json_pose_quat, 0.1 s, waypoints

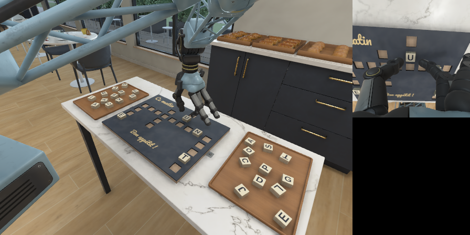R 669 -226 71, 0 -1 -100, -35 -94 1, 37, tips 0 -31 176, 30 124 158, 0 29 178, -30 122 159. Camera 58 -404 485, 76 29 -58, 36 -93 1
{"arm": {"position": [0.669, -0.226, 0.071], "rotation": [0.003, 0.984, -0.177, -0.001], "gripper": 0.037, "thumb": [0.000, -0.031, 0.176], "index": [0.030, 0.124, 0.158], "middle": [0.000, 0.029, 0.178], "ring": [-0.030, 0.122, 0.159]}}

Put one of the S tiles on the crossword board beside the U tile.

{"arm": {"position": [0.665, -0.249, 0.122], "rotation": [0.001, 0.985, -0.175, -0.003], "thumb": [0.000, -0.032, 0.176], "ring": [-0.030, 0.125, 0.156]}}
